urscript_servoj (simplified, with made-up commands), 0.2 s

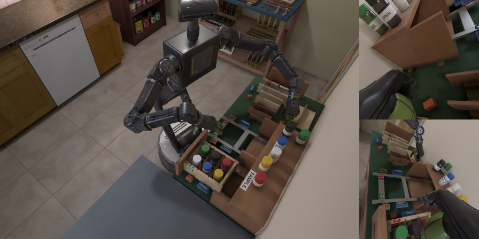R joints 47 63 -23 115 97 -87 -19, 409 -257 264, 0 0 -100, 48 88 0, 96, tips 15 -12 123, 21 106 124, 4 106 125, -13 107 122, -28 104 102. L joints 62 52 -70 75 95 -51 -35, 566 279 63, -1 0 -100, -67 74 0, 45, tips 15 -5 125, 15 -88 126, 6 -43 74, -10 -40 66, -21 -39 60. Torso joints 457. Base. Camera 823 -783 1213, -46 40 -79, 66 75 -1
right: servoj([0.8235, 1.1005, -0.3973, 2.0041, 1.6950, -1.5204, -0.3294])
right: rq_move(0)
right: set_thumb([0.015, -0.012, 0.123])
right: set_index([0.021, 0.106, 0.124])
right: set_middle([0.004, 0.106, 0.125])
right: set_ring([-0.013, 0.107, 0.122])
right: set_little([-0.028, 0.104, 0.102])
left: servoj([1.0796, 0.9020, -1.2281, 1.3142, 1.6535, -0.8864, -0.6072])
left: rq_move(135)
left: set_thumb([0.015, -0.005, 0.125])
left: set_index([0.015, -0.088, 0.126])
left: set_middle([0.006, -0.043, 0.074])
left: set_ring([-0.010, -0.040, 0.066])
left: set_little([-0.021, -0.039, 0.060])
set_torso([0.457])
set_base([0.000, 0.000, 0.0000])

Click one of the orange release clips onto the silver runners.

right: servoj([0.8225, 1.1015, -0.3964, 2.0051, 1.6960, -1.5200, -0.3289])
left: servoj([1.0606, 0.8939, -1.2275, 1.3004, 1.6479, -0.8661, -0.6244])
left: set_thumb([0.015, -0.006, 0.125])
